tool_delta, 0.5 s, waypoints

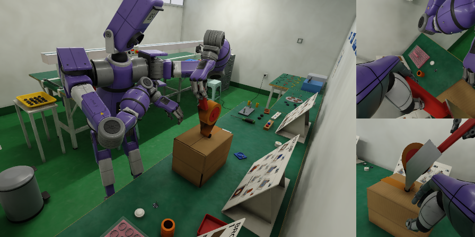R 27 464 889, 35 92 20, 82 -20 -53, 34, tips 15 22 124, 21 70 126, 4 71 125, -12 78 122. L 114 285 765, 24 97 1, 65 -17 74, 18, tips 14 -22 125, 20 -55 125, 4 -57 126, -12 -46 120. Base. Camera 1522, 4 46 89, 100 -8 0

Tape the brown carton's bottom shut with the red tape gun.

R507499503499498494483t500507500i500488500m500490500r500490500 L500495500501500500486t504461485i500512496m500514492r500500500 B500500500
